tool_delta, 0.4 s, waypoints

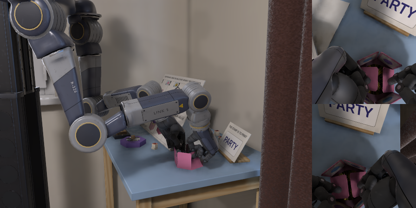R 118 329 842, -44 81 39, 89 45 7, 0, tips 21 44 80, 17 48 124, 6 43 74, -10 40 66, -22 39 60. L 85 335 886, 21 80 -56, -48 -42 -77, 0, tips 21 -44 81, 17 -49 125, 6 -44 75, -10 -40 66, -22 -39 60. Base. Camera 369, 0 18 98, 100 2 0

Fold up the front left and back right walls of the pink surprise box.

R501498510t500500499i500500500m500501501r500500500l500500500 L499499489t500500500i500501499m500500500r500500500l500500500 B500500500
